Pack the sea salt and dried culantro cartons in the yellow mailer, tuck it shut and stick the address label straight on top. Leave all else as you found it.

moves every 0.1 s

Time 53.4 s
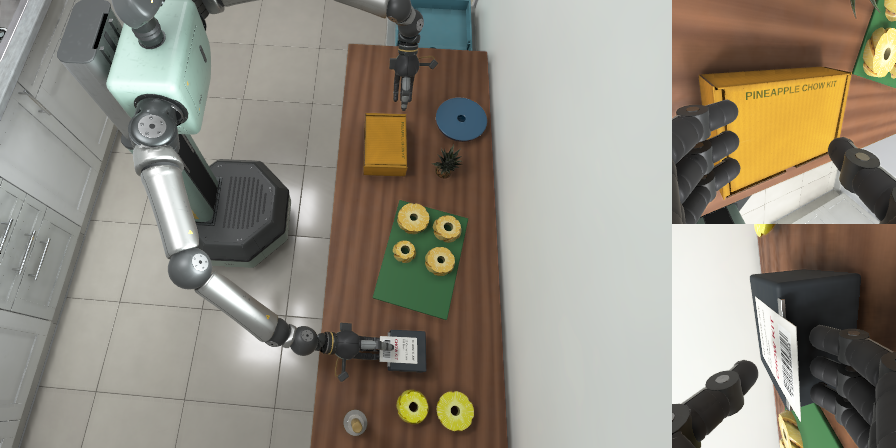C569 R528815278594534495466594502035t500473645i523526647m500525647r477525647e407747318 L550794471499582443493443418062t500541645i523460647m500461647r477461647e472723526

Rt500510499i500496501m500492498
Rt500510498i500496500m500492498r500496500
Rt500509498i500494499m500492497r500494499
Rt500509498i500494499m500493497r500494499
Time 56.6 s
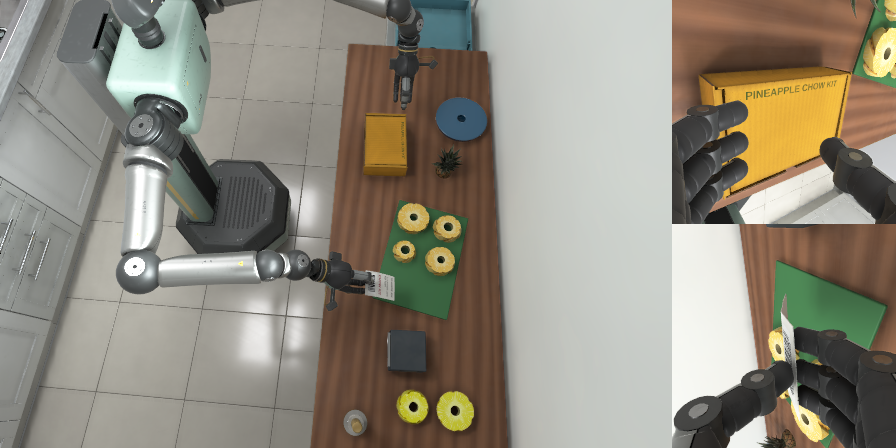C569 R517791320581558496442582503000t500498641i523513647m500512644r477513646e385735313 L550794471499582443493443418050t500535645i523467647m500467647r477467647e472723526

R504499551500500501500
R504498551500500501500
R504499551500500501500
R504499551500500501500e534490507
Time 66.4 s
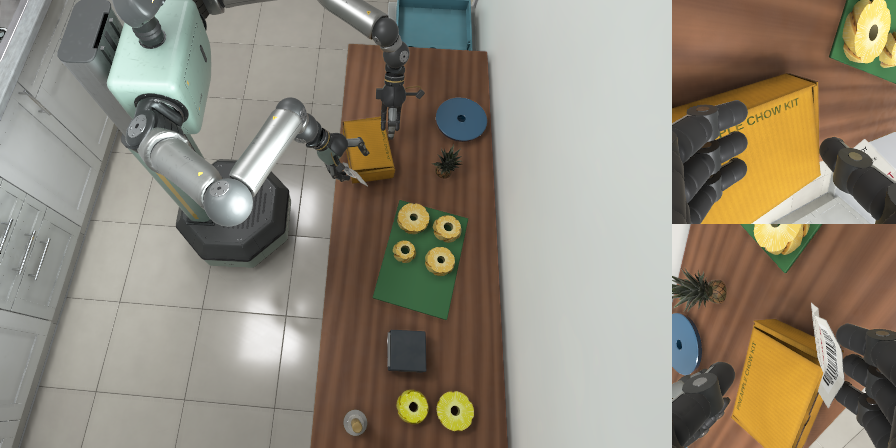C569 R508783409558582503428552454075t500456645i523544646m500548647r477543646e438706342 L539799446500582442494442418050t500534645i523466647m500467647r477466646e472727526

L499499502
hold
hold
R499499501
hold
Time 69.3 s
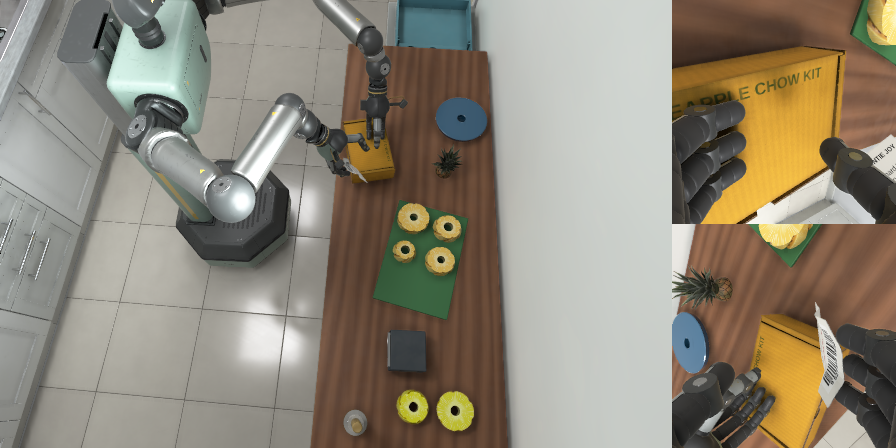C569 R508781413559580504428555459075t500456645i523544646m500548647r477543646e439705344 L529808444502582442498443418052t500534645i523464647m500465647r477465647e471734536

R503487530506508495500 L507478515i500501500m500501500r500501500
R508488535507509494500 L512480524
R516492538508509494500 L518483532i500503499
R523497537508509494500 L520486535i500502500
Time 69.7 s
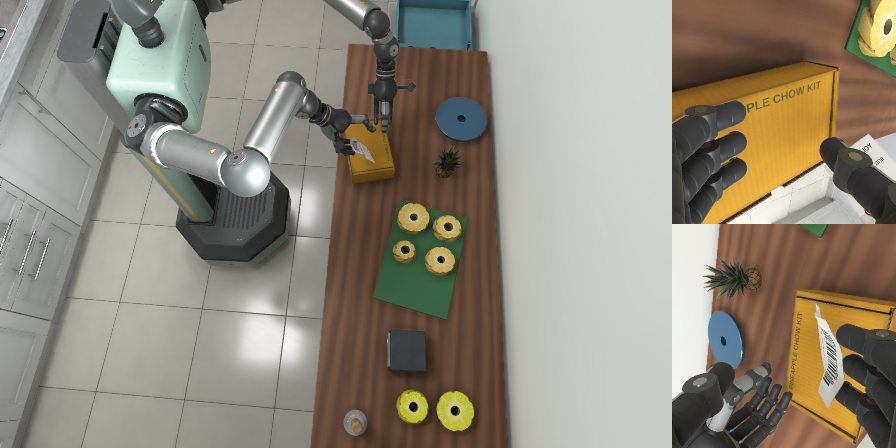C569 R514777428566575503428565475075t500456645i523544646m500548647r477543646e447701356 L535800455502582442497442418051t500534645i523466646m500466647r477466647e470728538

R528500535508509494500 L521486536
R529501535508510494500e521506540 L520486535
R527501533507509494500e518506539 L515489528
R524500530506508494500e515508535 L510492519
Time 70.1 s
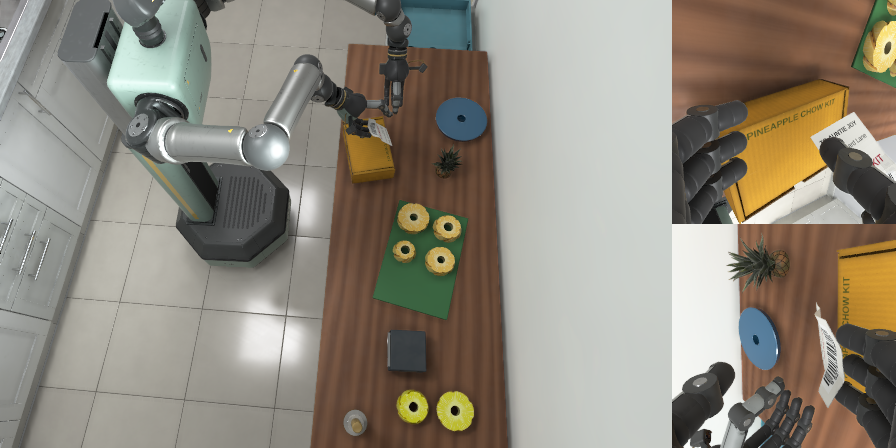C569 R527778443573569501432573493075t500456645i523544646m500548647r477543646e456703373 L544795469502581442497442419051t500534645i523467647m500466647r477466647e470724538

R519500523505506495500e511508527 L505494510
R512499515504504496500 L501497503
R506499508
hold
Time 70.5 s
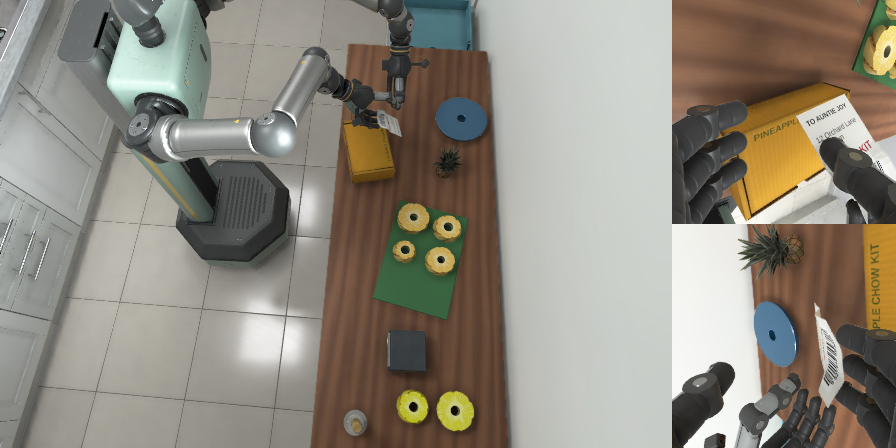C569 R532778449576565500435576499075t500456645i523544646m500548647r477543646e460705382 L545794470502582442497442418051t500534645i523467647m500466647r477466647e470723537

hold
L498499500
hold
R498500499
R494502498
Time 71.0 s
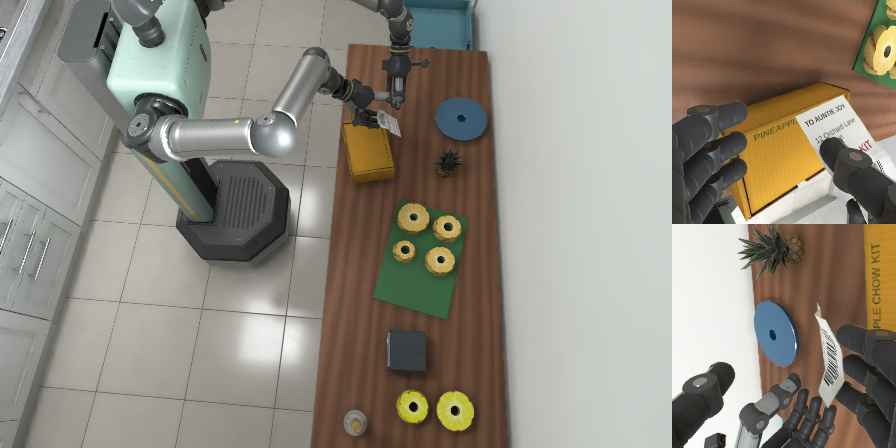C569 R532778449576565501435576499075t500456645i523544646m500548647r477543646e460705382 L545794471502582442497442418051t500534645i523467647m500466647r477466647e470723538

R489505497
R483509496498500500500
R478513495
R476515495498500499500
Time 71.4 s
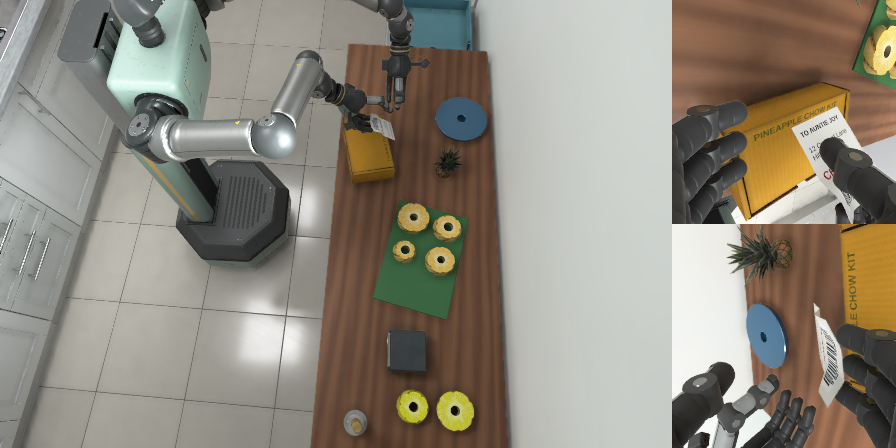C569 R526782447576565499435576498075t500456645i523544646m500548647r477543646e460706381 L545794471502582442497442418051t500534645i523467647m500466647r477466647e470723538

R478517495497500499500e500496508
R482518496e500493512
R487518497499500501500e501500507
R491519498499500503500
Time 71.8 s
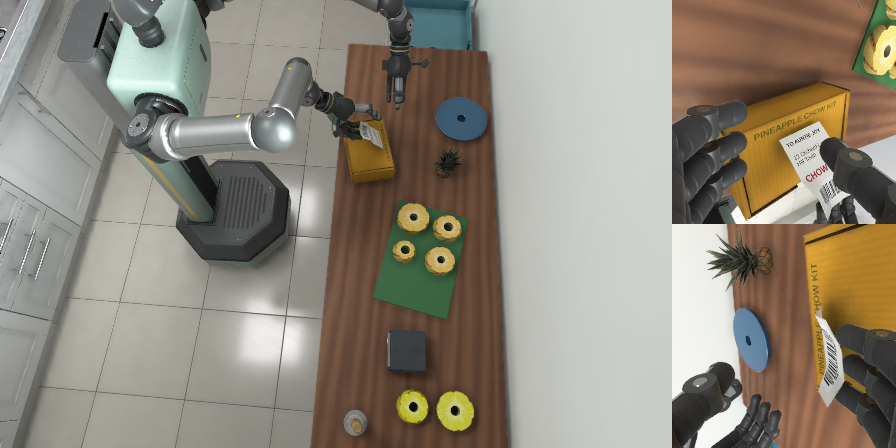C569 R518790446576565498435576495075t500456645i523544646m500548647r477543646e460705385 L545794471502582442497442418051t500534645i523467647m500466647r477466647e470723537

R494520498499500505500
R497519499499500508500
R498516499498500511500
R500513499497500513500
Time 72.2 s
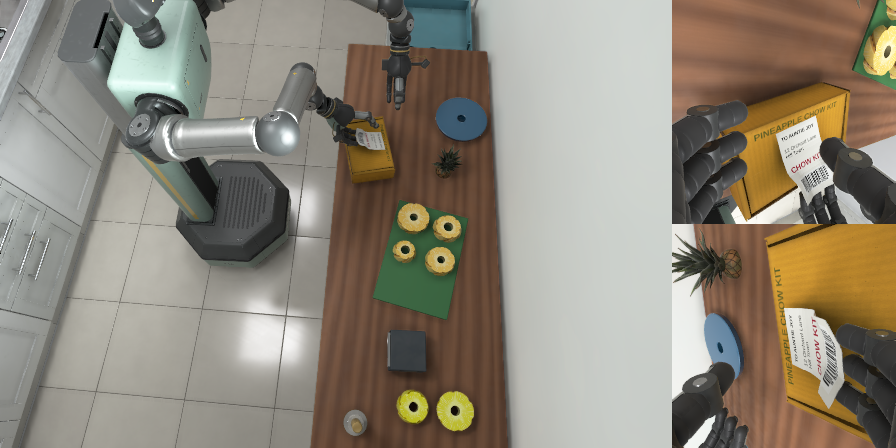C569 R517798445570572497428569494075t500456645i523544646m500548647r477543646e461709385 L545794470502582442497442418051t500534645i523467647m500466647r477466647e470723537

R502511500497500515500
R503510501498500516500
R504509500498500517500
R504507500497500517500
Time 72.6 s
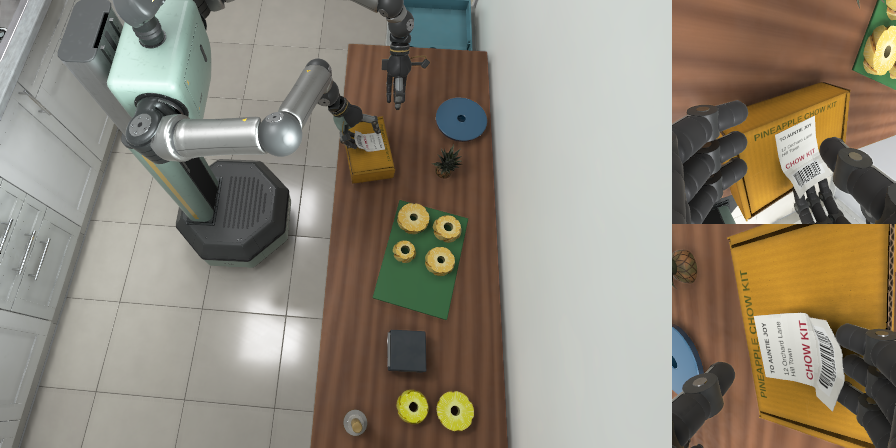C569 R518804445552585494414551492075t500456645i523544646m500548647r477543646e462711387 L545794471502582442497442418051t500534645i523467647m500466647r477466647e470723538

R504506500497500517500
R503506500497500517500m500499500e503503522
R503506500497500517500e502500530
R503505500497500517500m500498500e501501534
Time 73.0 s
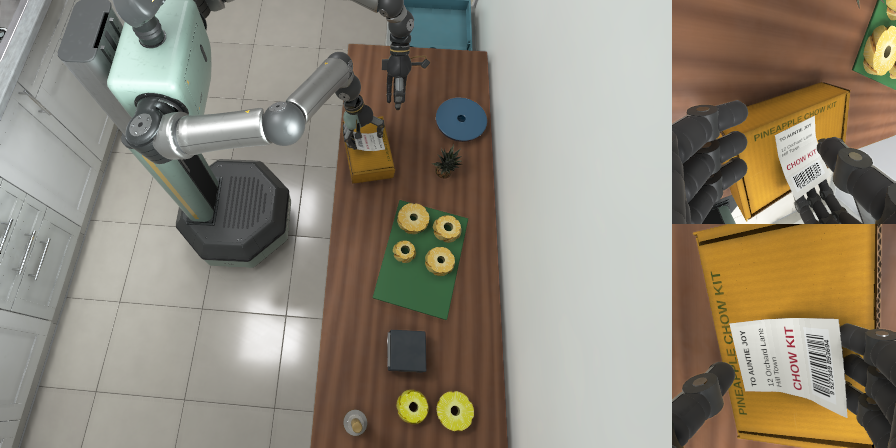C569 R519808446524596490403523490075t500456645i523544646m500548647r477543646e464712396 L545794471502582442497442418051t500534645i523467647m500466647r477466647e470723538

R503505500497500517500m500497500
R502505499497500516500m500497500
R501506499497500514500m500497500e498515543
R500503499498500509500m500497500e497511534
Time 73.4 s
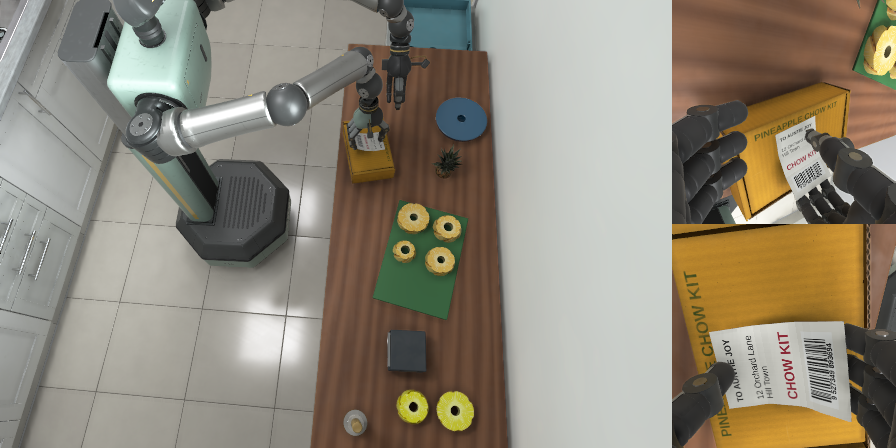C569 R520811446500599486401498490072t500456645i523544646m500545647r477543646e464716412 L545794471502582442497442418051t500534645i523467647m500466647r477466647e470723538

R500500500499500504500
R499499499500501502500
hold
hold
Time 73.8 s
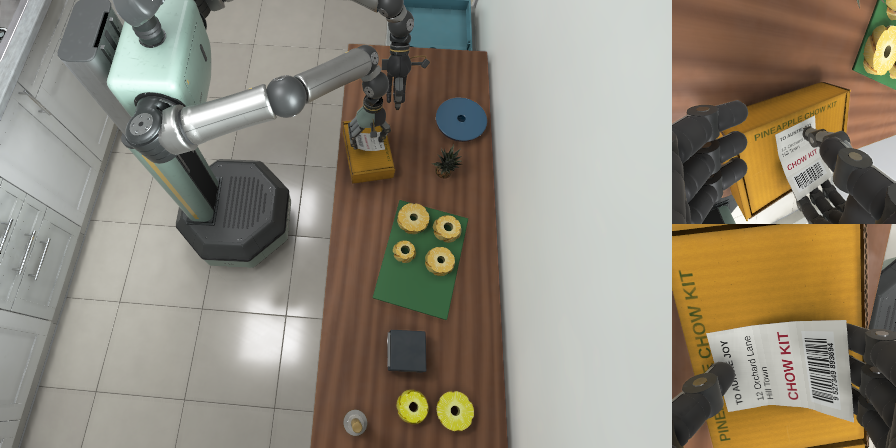C569 R520811446495599485401494490070t500456645i523544646m500543647r477543646e463718417 L545794471502582442497442418051t500534645i523467647m500466647r477466647e470723538

hold
hold
hold
R497500499
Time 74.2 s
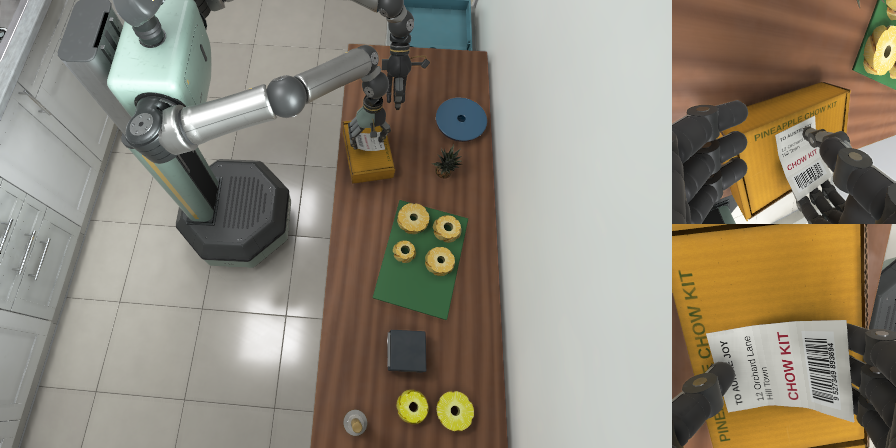C569 R520811446495599485401494490070t500456645i523544646m500543647r477543646e463718417 L545794471502582442497442418051t500534645i523467647m500466647r477466647e470723538

hold
R498499498
hold
hold
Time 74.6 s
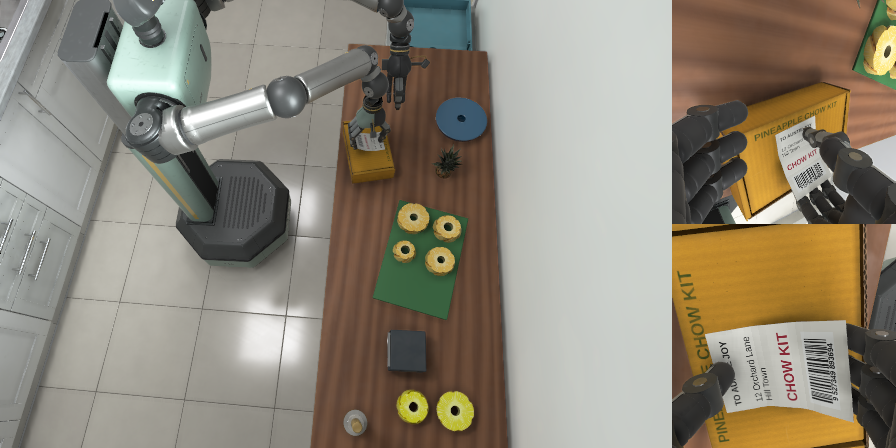C569 R520811446495599485401494490070t500456645i523544646m500543647r477543646e463718417 L545794471502582442497442418051t500534645i523467647m500466647r477466647e470723538

R498500499500500501500
R497502499499500503500
R496505498498500506500e495515528
R497505500499500507500
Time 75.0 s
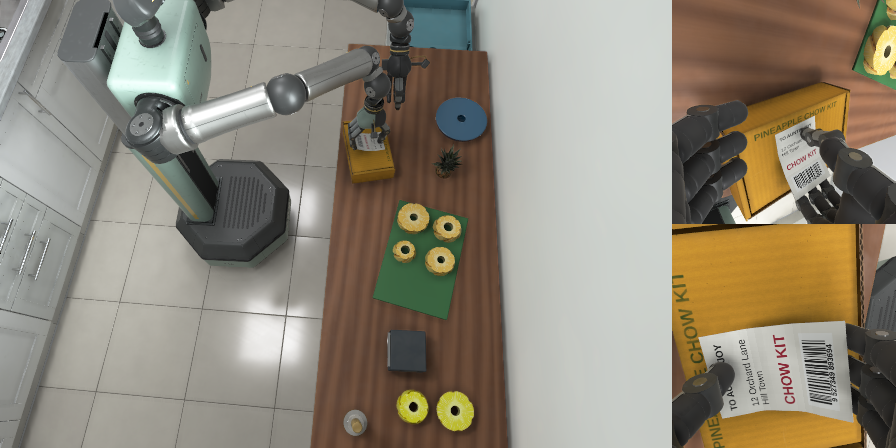C569 R520812446490598484401489491070t500456645i523544646m500543647r477543646e462721423 L545794471502582442497442418051t500534645i523467647m500466647r477466647e470723538

R498503501500499505500
R496504501500499504500
R495504500
Rt500498501
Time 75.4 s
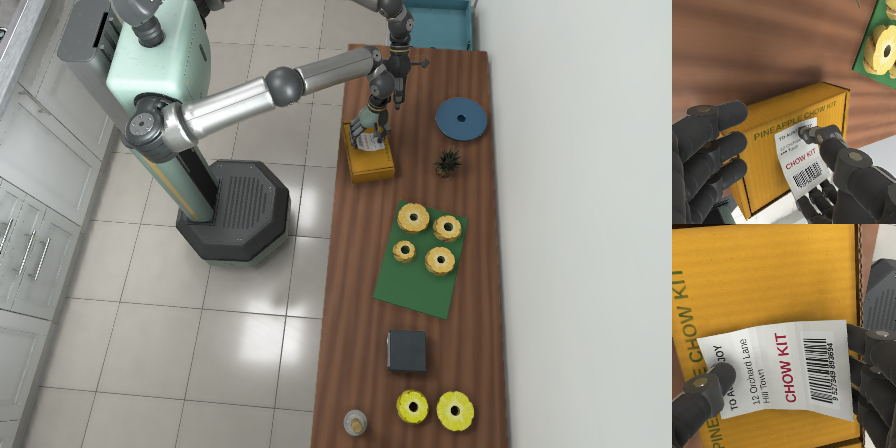C569 R520812446486598484402484490069t500457644i523544646m500543647r477543646e461725430 L545794471502582442497442418051t500534645i523467647m500466647r477466647e470723537

hold
hold
Ri500508500m500508500r500508500
hold
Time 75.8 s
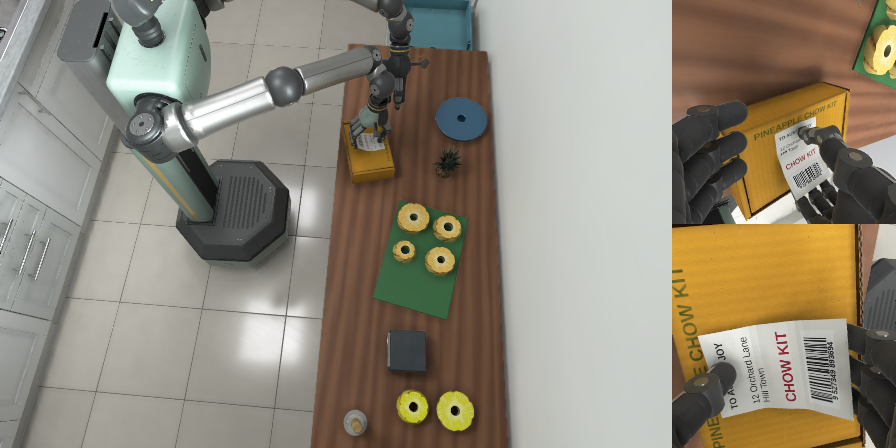C569 R520812447486598484402485490070t500457645i523545646m500544647r477544647e461725430 L545794471502582442497442418051t500534645i523467647m500466647r477466647e470723537

Rm500508500r500508500
Ri500505500m500506500r500505500
Rm500505500r500504500
Ri500503500m500504500r500504500
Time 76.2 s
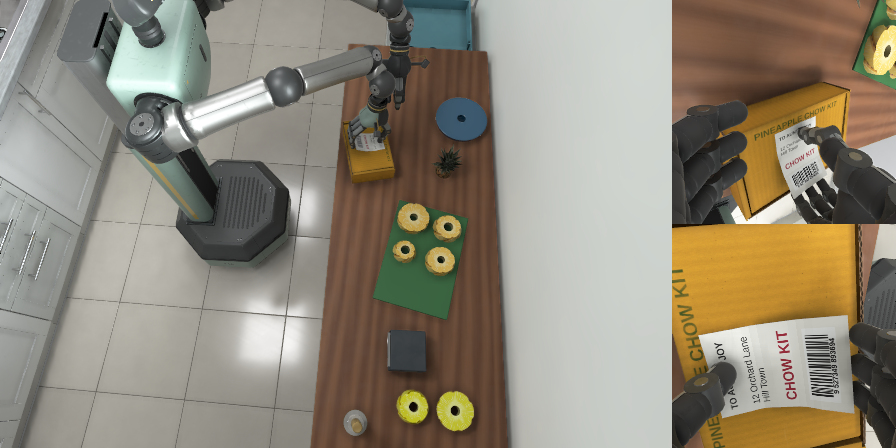C569 R520812447486598484402485491079t500457645i523553647m500553647r477553647e461725430 L545794471502582442497442418051t500534645i523467647m500466647r477466647e470723537

Ri500503500m500504500
Rr500503500
Ri500502500m500503500
Ri500502500m500503500r500502500
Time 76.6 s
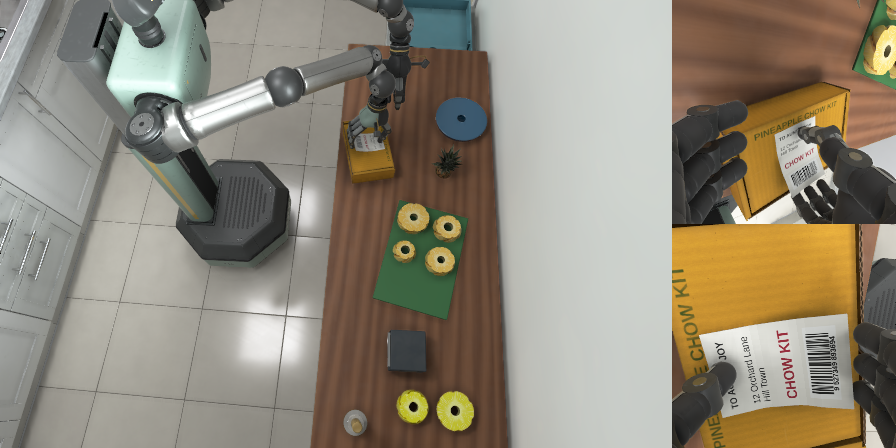C569 R520812447486598484402485491083t500457645i523555647m500557647r477556647e461725430 L545794471502582442497442418051t500534645i523467647m500466647r477466647e470723537

Rr500502500
Rm500502500
Ri500502500m500502500r500502500
Rm500502500
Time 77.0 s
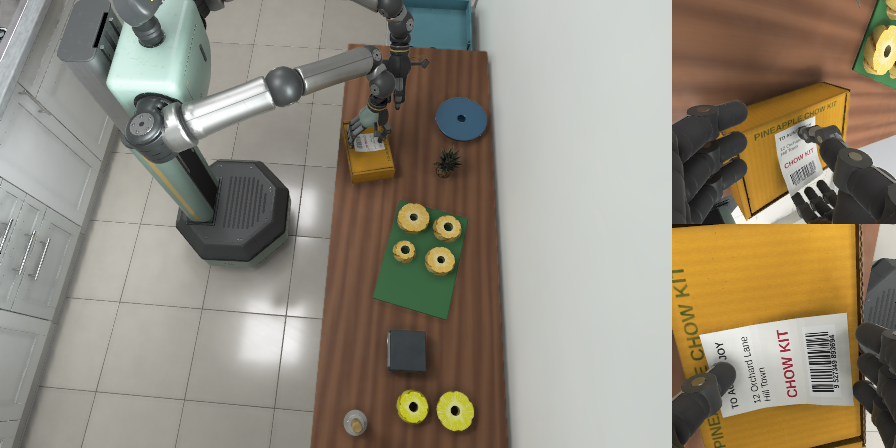C569 R520812447486598484402485491085t500457645i523557647m500559647r477558647e461725430 L545794471502582442497442418051t500534645i523467647m500466647r477466647e470723537

Rm500502500r500502500
Ri500502500m500502500
Rm500502500
R494503498m500502500r500502500 L497499501500499500500
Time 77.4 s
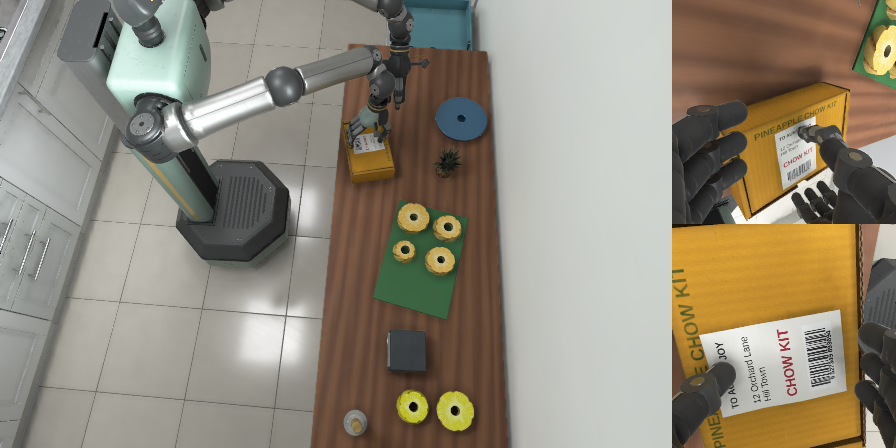C569 R520812447486598484402485491088t500456645i523559647m500562647r477559647e461725430 L545794471502582442497442418051t500534645i523467647m500466647r477466647e470723537

R495500498m500502500 L495498502500499499500
R496495499500499501500i500501500m500502500 L491497506500498499500
R499491499501499498500m500502500r500502500 L487494509500497499500
R504488498504499494500t500499500m500502500 L483492512501497498500
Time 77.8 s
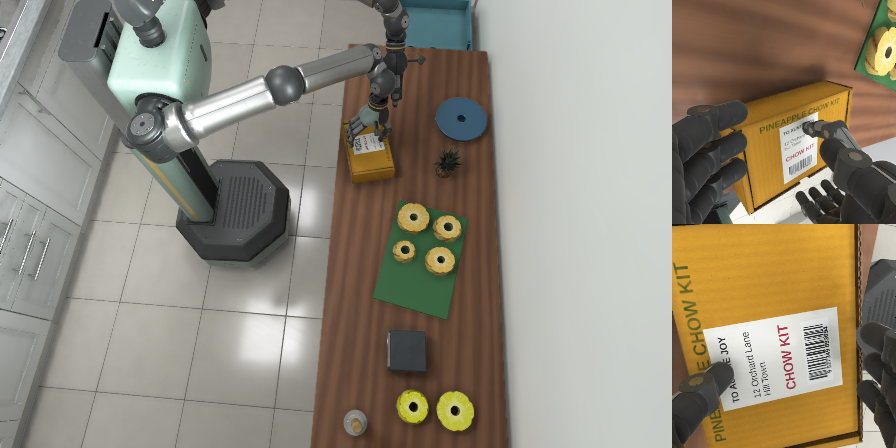C569 R521810447487598484402485489092t500455645i523559647m500564647r477561647e461723429 L542793474505582442499442418051t500534645i523467647m500466647r477466647e467723546

R508487499506499490500i500501500m500502500 L480492514501496497500
R512486500507499487500m500502500r500502500 L479491515501496497500
R514486502508498485500m500502500e506488457 L479491516501496498500
R516487504508498485500i500501500m500502500 L479491517501496498500
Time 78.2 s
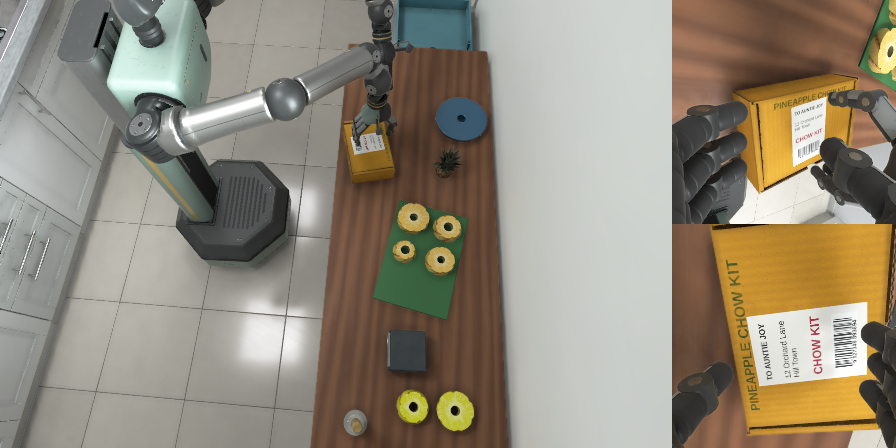C569 R527804448506600493401505487095t500455645i523560647m500567647r477563647e464714410 L534789481512582444502444417051t500534645i523467647m500466647r477466647e460723561

R516488503508498485500m500502500r500502500 L479492517500496497500
R514490503507498485500m500502499 L479491516500496497500
R513492502506498484500i500501500m500503499 L480492516501496498500
R511495502505499484500m500502500r500502500 L483492513501496498500
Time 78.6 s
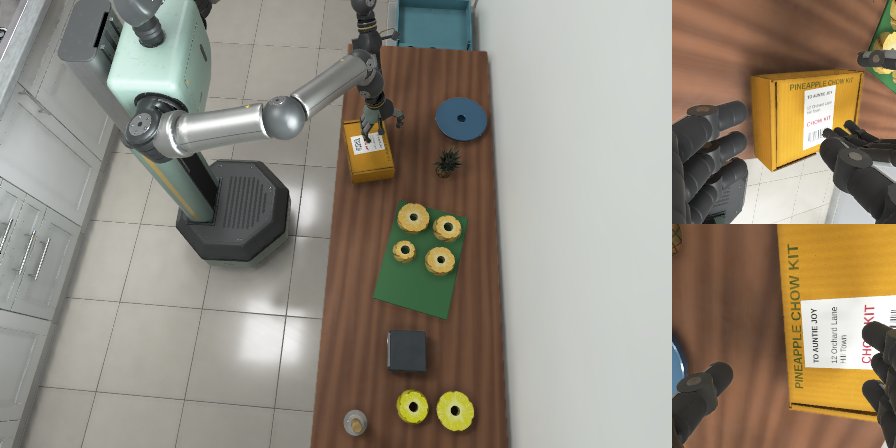C569 R534800450526597502404526485097t500455645i523561647m500569647r477565647e463711396 L526786488518582445505444417051t500534645i523467647m500466647r477466647e452723573

R510498501504500485500 L486494510500497498500
R507502501503500488500i500501500 L490496507500498499500
R504505500502500492500r500502500 L493497505
R502506499501500496500
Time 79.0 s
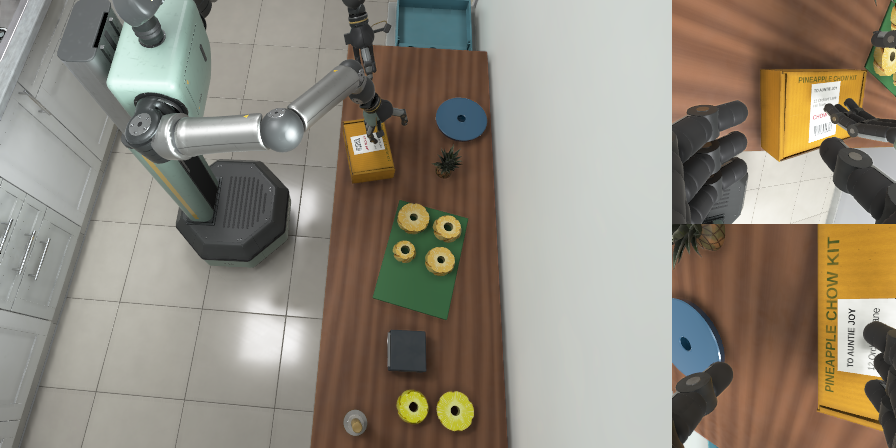C569 R539801450545589507412546487099t500454645i523562647m500571647r477567647e463713389 L521784492522581447507444417051t500534645i523467647m500466647r477466647e447723579

R500506499i500501500r500502500
R499510499r500502500
R498513499i500501500r500502500
R498510499i500501500
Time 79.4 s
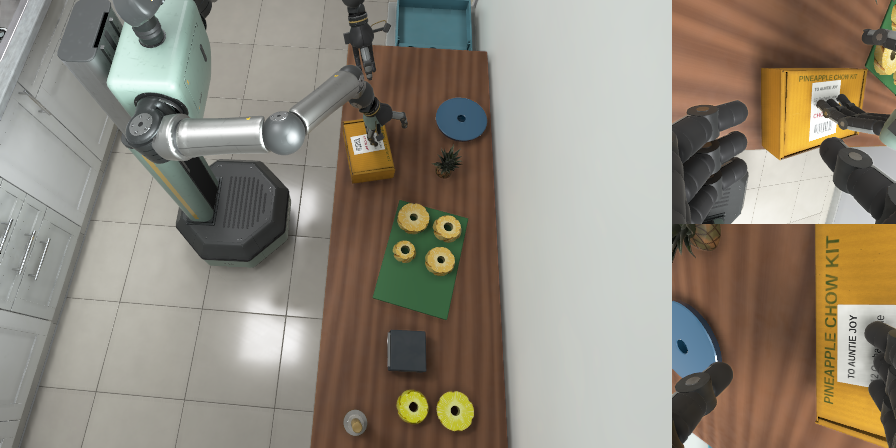C569 R539804450546588507413547487099t500454645i523562647m500571647r477570647e464715389 L521784492522582447507444417051t500534645i523467647m500466647r477466647e447723579

R499503499500500499500
R498495499i500501500r500501500
R496487499i500501500
R487487497
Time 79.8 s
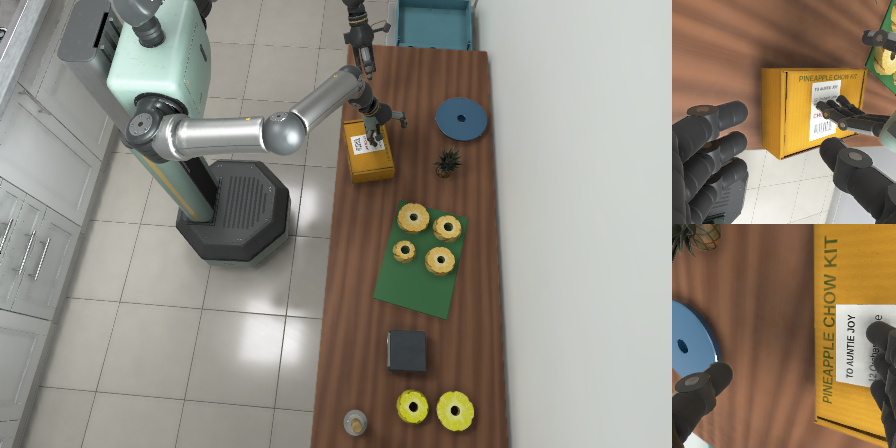C569 R539804450547588507413547487099t500454645i523563647m500571647r477571647e463714388 L521784493522582446507444417051t500534645i523467647m500466647r477466647e447723579

R476494495i500501500
R481506495i500501500
R491514498i500501500
R498513499i500501500
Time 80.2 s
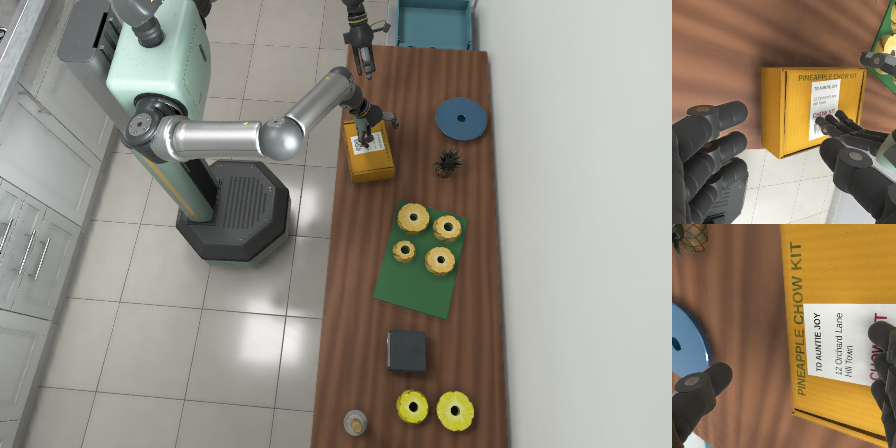C569 R532805449547588507413548487099t500454645i523565647m500571647r477571647e463714384 L521784492522582447507444417051t500534645i523467647m500466647r477466647e447723579

R500504500i500501500
R498495499i500501500r500499500e499496501
R496488499i500501500e498492500
R487487497i500501500e497492494
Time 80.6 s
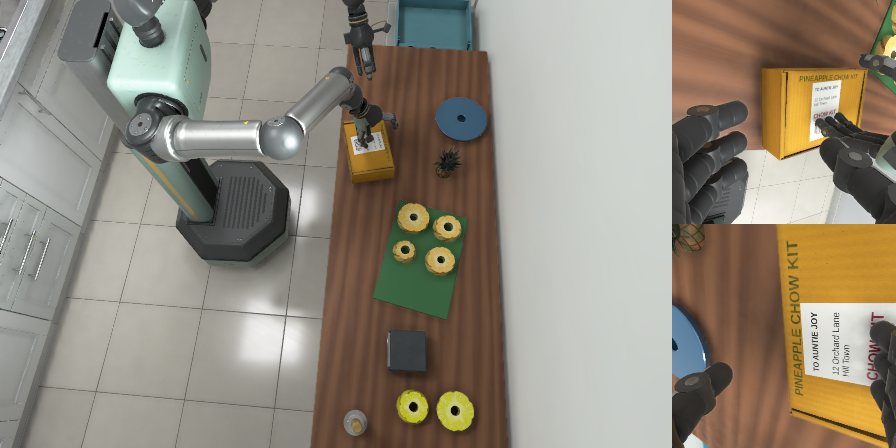C569 R531803449547588507413547487099t500454645i523566647m500571647r477571647e462712384 L521784493522582446507444417051t500534645i523467647m500466647r477466647e447723579

R477494495i500501500e496493490
R481505496i500501500e499501494
R491514498i500501500
R497513500i500501500
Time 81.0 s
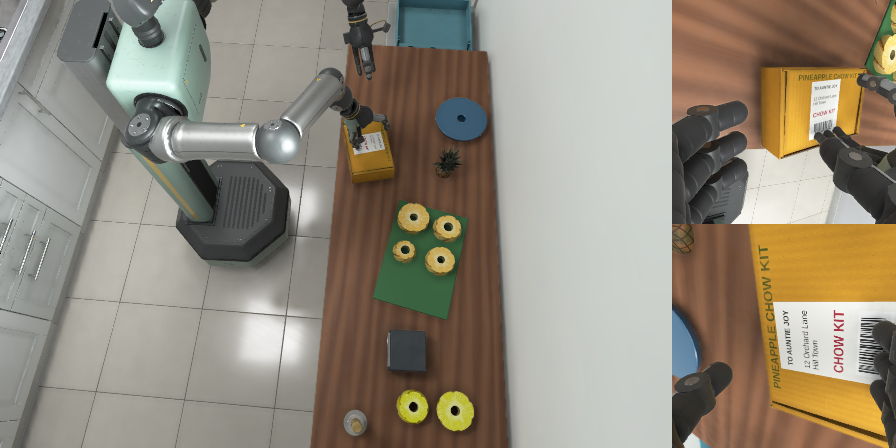C569 R524805448547588507413548487099t500454645i523567647m500571647r477570647e462712381 L521784492522582447507444417051t500534645i523467647m500466647r477466647e447723579

Ri500501500
R500502499i500501500
Ri500501500
Ri500501500
Ri500501500
Ri500501500
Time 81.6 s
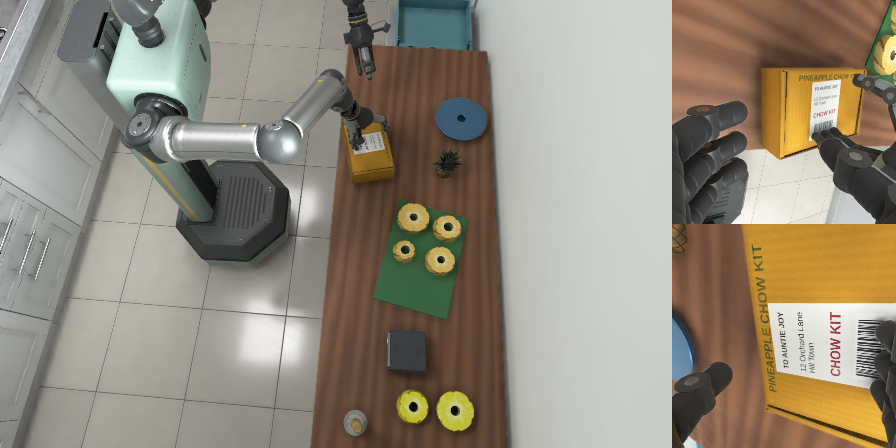C569 R525806448546588507413547487099t500454645i523570646m500571647r477570647e462713382 L521784492522582446507444417051t500534645i523467647m500466647r477466647e447723579

R499502499i500501500
hold
L500500498
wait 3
R500503499501500499500
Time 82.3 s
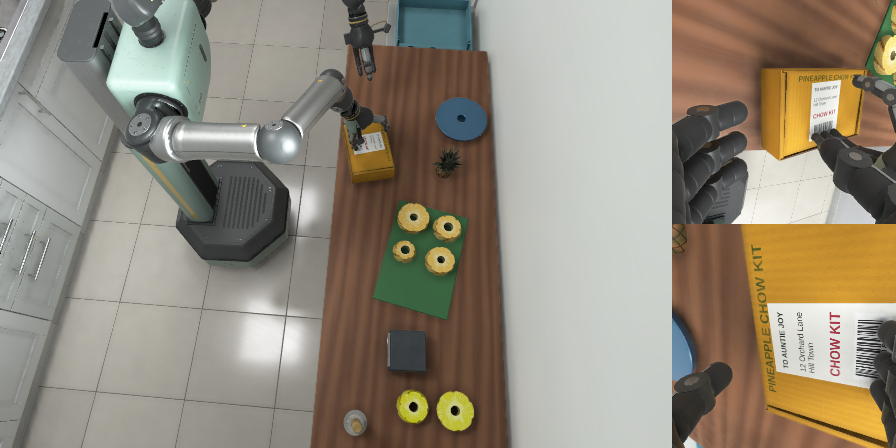C569 R525806448546588507413547487099t500454645i523571646m500571647r477570647e462713382 L521784492522582446507444417051t500534645i523467647m500466647r477466647e447723578

R501503499
R504504500501500499500
R509504500501500499500
R514504501 L500499499
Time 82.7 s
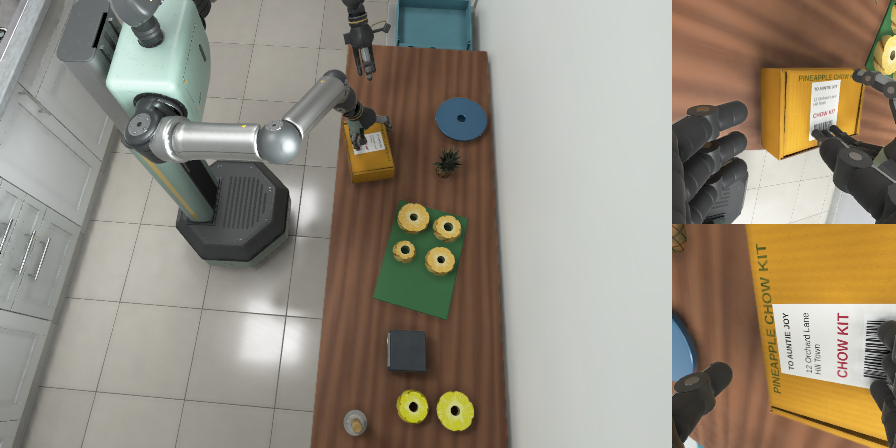C569 R527806448545589508412545487106t500454645i523571646m500577644r477570647e462713382 L521784492522582446507444417051t500534645i523467647m500466647r477466647e447723578

R512504501501500498500
hold
Ri500499501m500495502
R499499499500500500500i500497501
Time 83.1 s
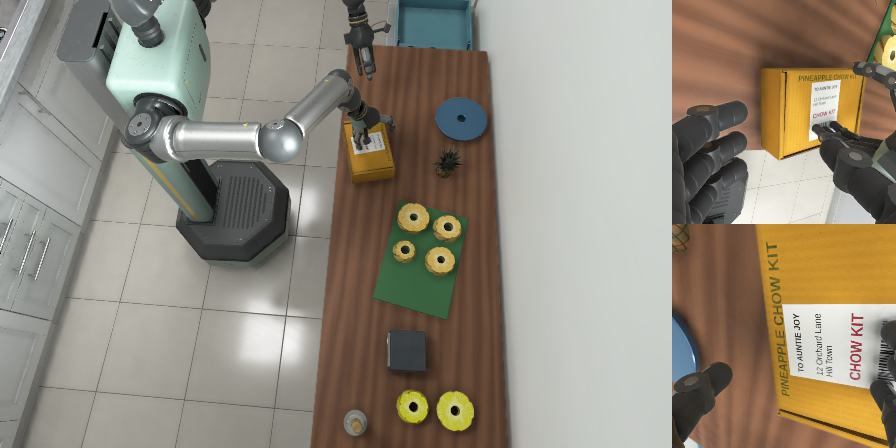C569 R529806449543590508411544487106t500454645i523572646m500577644r477570647e462714383 L521784492522582446507444417051t500534645i523467647m500466647r477466647e447723578

hold
R500499500i500499500
hold
Rm500498501
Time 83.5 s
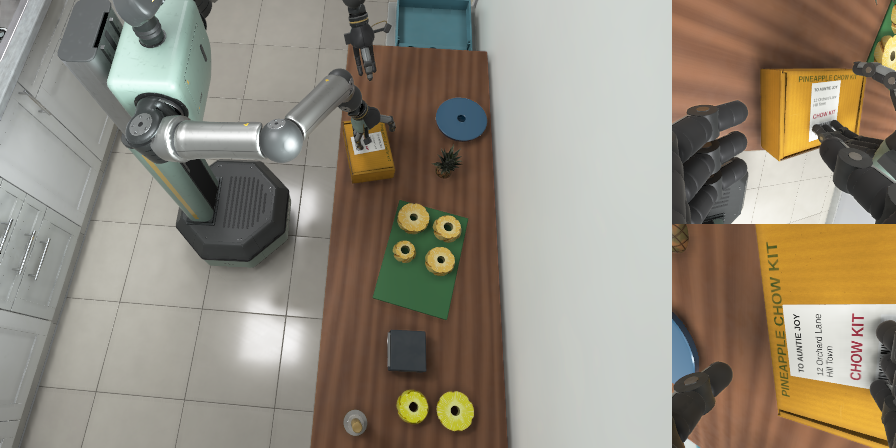C569 R529806449543590508411544487103t500454645i523570647m500575645r477570647e462714383 L521784492522582446507444417051t500534645i523467647m500466647r477466647e447723578

Rm500497501
R503501498501500498500
R508503498501500496500m500497501
R513504498i500500501m500495502
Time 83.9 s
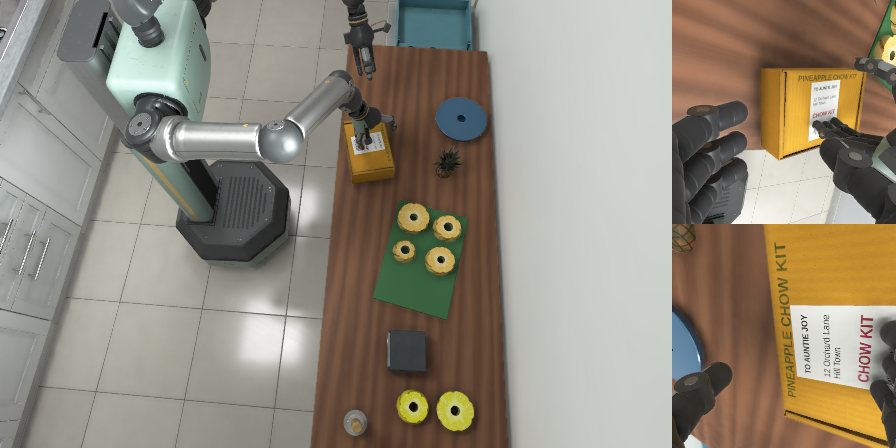C569 R531806449545589509412546488104t500454645i523573646m500576645r477570647e462714383 L521784492522581446507444417051t500534645i523467647m500466647r477466647e447723578

R519505500i500497502m500493503
R523505501i500494503m500497502
R523505502501500497500i500494502m500501499
R522504502m500502499
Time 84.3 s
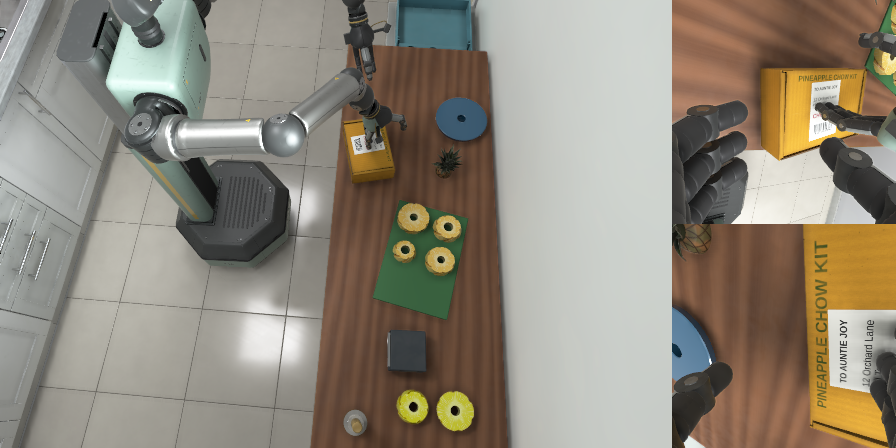C569 R539806449544589508411545488101t500454645i523581643m500573646r477570647e464716388 L521784492522582446507444417051t500534645i523467647m500466647r477466647e447723578

R522504502m500499500
R518504501i500490504m500497501
R512504500i500491504m500494502
R507504500i500495502
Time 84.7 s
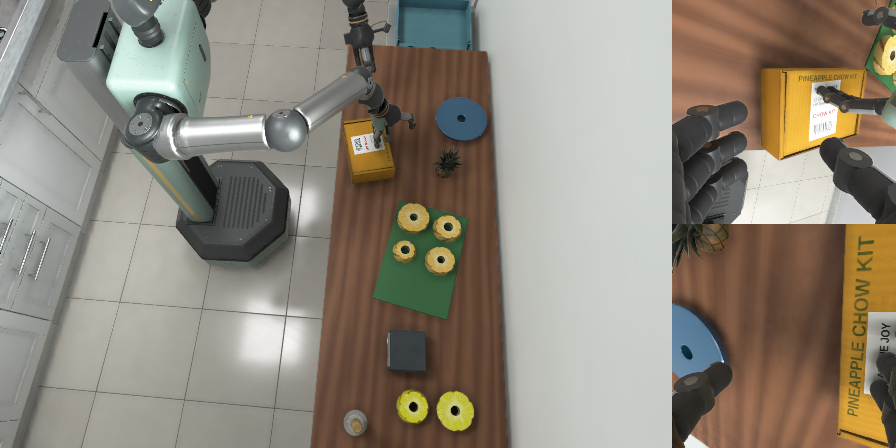C569 R545805450545589508412545488101t500454645i523580643m500572646r477570647e465718393 L521784492522582446507444417051t500534645i523467647m500466647r477466647e447723578

Ri500495502
Ri500493503m500502500
hold
Ri500493503m500502499
R500502498i500498501m500500499
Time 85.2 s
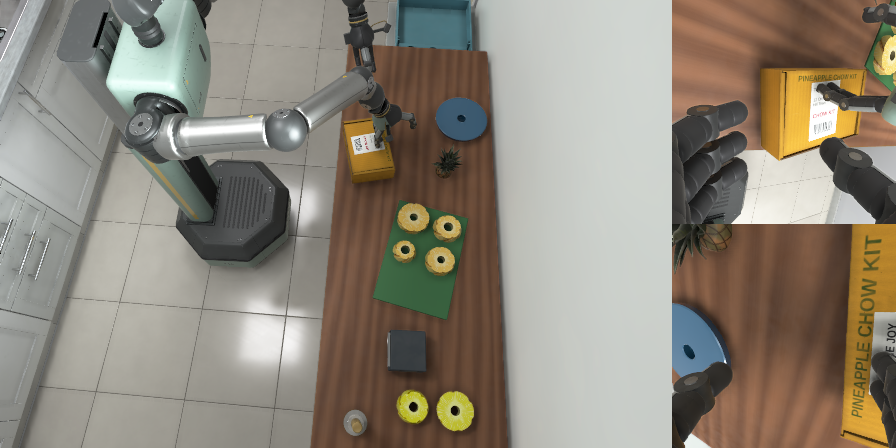C569 R546805450545589508412546488098t500454645i523582642m500569647r477570647e465718393 L521784492522582446507444417051t500534645i523467647m500466647r477466647e447723578

R498497498i500501500m500499500
R494490498t500499500i500502499m500500501r500501500
R487483497501500497500t500493501i500501500m500502500r500502500
R477483496500500497500t500483501i500496503r500501500
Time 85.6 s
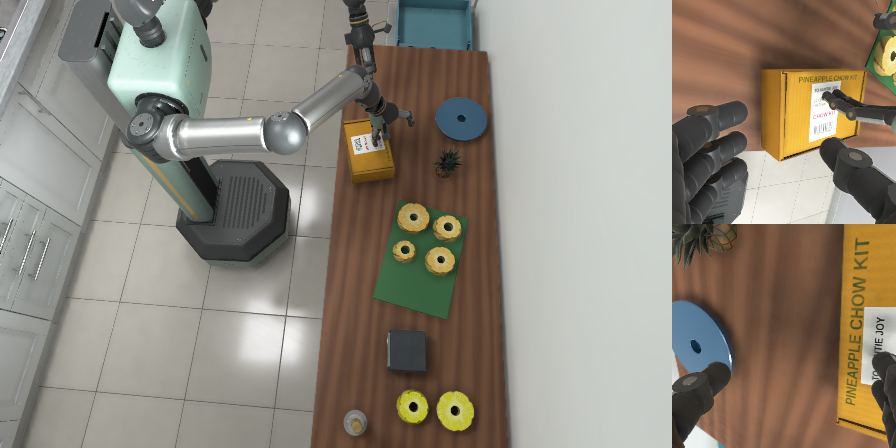C569 R543801450548587509413548488102t500451646i523583642m500570647r477572646e464715389 L522784492522582446507444417051t500534645i523467647m500466647r477466647e447723578

R468489494500500497500t500481500i500492504m500500499r500499500e494487481
R465495494500500496500t500484499i500491504r500498500
R465500494500500496500t500490499i500492503m500498500r500497500
R470504495501500497500t500494499i500494502m500498500
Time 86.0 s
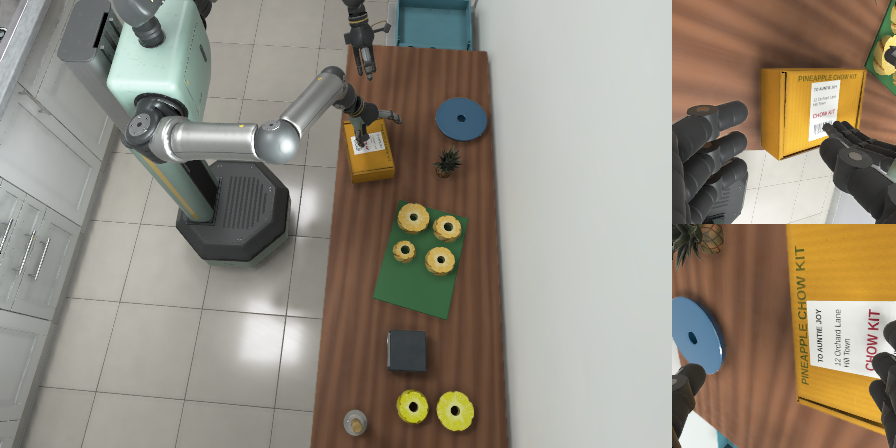C569 R528799448553584508416554488118t500433646i523573646m500569647r477569647e461710380 L521784492522582446507444417051t500534645i523467647m500466647r477466647e447723578

R476507496501500498500i500495501r500498500
R483507497i500496500
R491507498500500499500t500498500i500497500
R497509499
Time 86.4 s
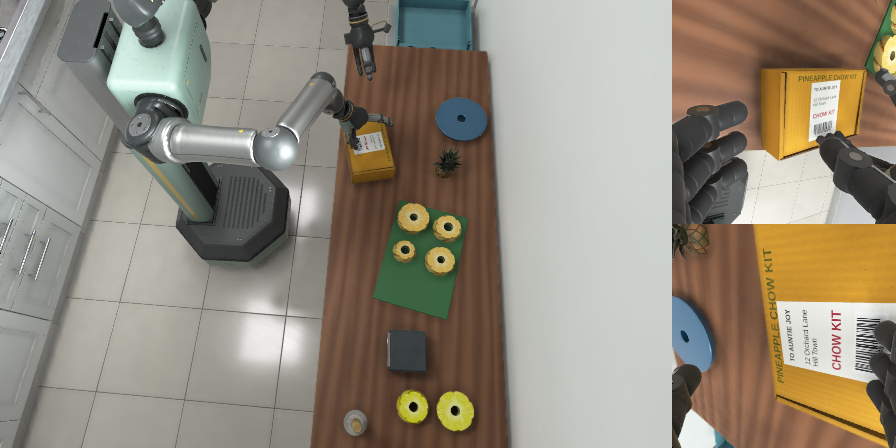C569 R523802447555583509417555489119t500431645i523568647m500568647r477568647e460711377 L521784492522582446507444417051t500534645i523467647m500466647r477466647e447723578

R499513499
R499511499
R499506499
R499503499m500501500r500501500
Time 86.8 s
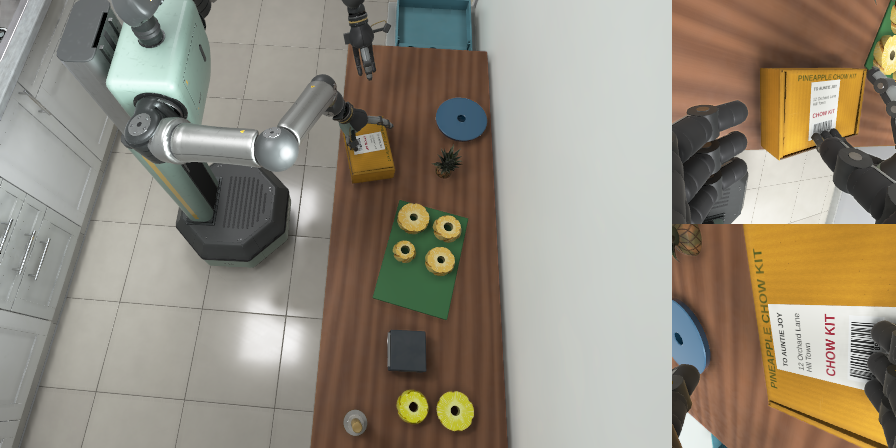C569 R523805447554584509417555488119t500430645i523566647m500566647r477566647e461713377 L521784492522581446507444417051t500534645i523467647m500466647r477466647e447723578

R499498499
R496491499i500502500m500503500r500503500
R491484499500500498500
R482484499500500497500m500501500r500501500e496487498
